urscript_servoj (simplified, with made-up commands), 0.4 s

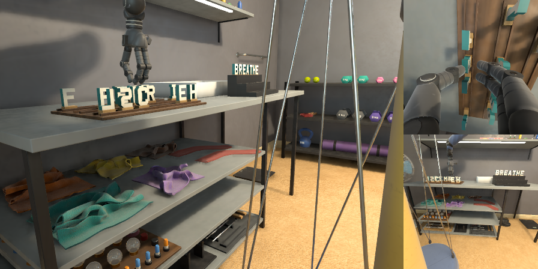R joints 83 16 -110 89 -66 -14 -22, 772 16 908, 12 0 -99, -99 -8 -12, 23, tips 0 -24 176, 15 22 178, -15 23 178. Torso joints 911. Base. Camera -118 645 906, 64 -74 -21, -76 -65 -2
servoj([1.4430, 0.2855, -1.9261, 1.5616, -1.1439, -0.2376, -0.3775])
rq_move(216)
set_thumb([0.000, -0.024, 0.176])
set_index([0.015, 0.022, 0.178])
set_middle([-0.015, 0.023, 0.178])
set_torso([0.911])
set_base([0.000, 0.000, 0.0000])

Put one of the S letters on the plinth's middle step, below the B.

servoj([1.4400, 0.2839, -1.9264, 1.5588, -1.1386, -0.2424, -0.3803])
rq_move(214)
set_thumb([0.000, -0.027, 0.176])
set_index([0.015, 0.020, 0.178])
set_middle([-0.015, 0.021, 0.179])
set_base([0.000, 0.000, 0.0003])
